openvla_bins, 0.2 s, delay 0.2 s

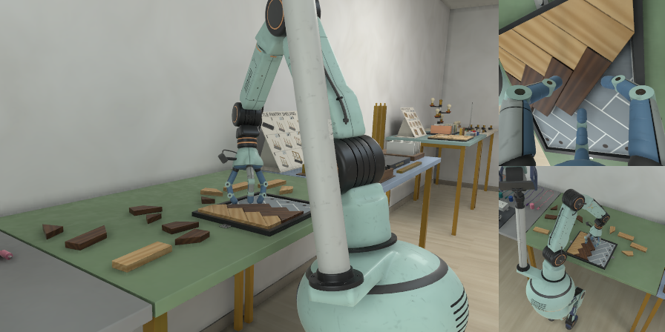R -3 97 1163, 2 99 -11, -15 12 98, 68, tips 0 -42 147, 36 21 147, -36 21 147. Base. Camera 1130, 2 -99 -17

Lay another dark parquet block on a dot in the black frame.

104 129 111 143 145 130 125 128 128 128 128 128 128 128 128 128 128 128 128
